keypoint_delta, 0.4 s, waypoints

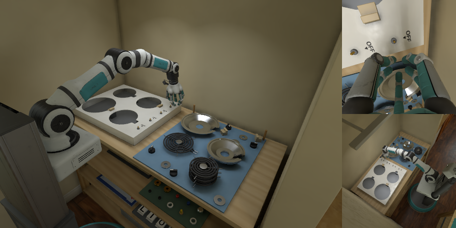R 48 638 1227, 14 98 11, 97 -11 -22, 31, tips 0 -24 147, 24 -7 146, 13 19 146, -14 19 146, -24 -7 146. Base. Camera 761, 1 51 86, 100 -2 0

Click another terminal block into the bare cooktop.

R591507445535500507540475544t500500500i500500500m500500500r500500500l500500500 B500500500
